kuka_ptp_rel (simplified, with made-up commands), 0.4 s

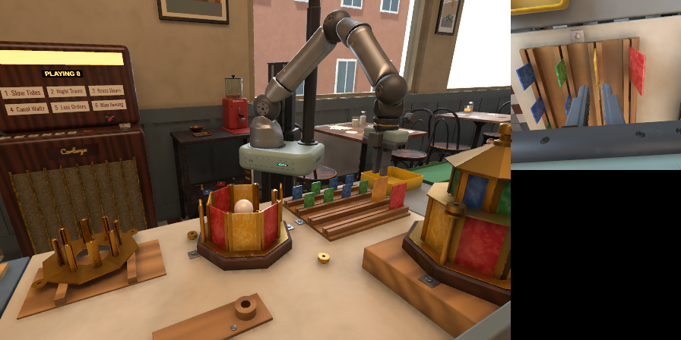R joints -100 39 -46 105 35 52 74, 248 461 111, 0 0 -100, 60 80 0, 16. Torso joints 535. Base. Camera 1059 485 362, -84 -45 -32, -46 89 -2

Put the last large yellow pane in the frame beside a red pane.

PTP_REL {A1 0.69, A2 2.24, A3 2.07, A4 0.02, A5 1.52, A6 -2.26, A7 -0.47}
